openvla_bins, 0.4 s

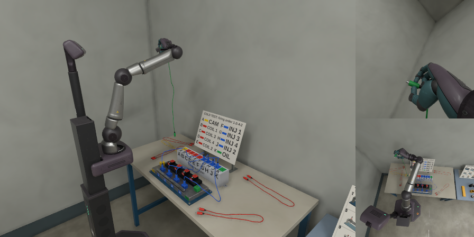R -128 -479 1508, -44 15 89, -14 -99 9, 2, tips 18 34 106, 19 57 107, 7 45 63, -10 43 56, -22 42 51. Base. Camera 903, -4 -95 -32

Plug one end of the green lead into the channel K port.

144 133 118 126 139 139 0 128 128 128 128 128 128 128 128 128 128 128 128 128 128 128 128 128 128
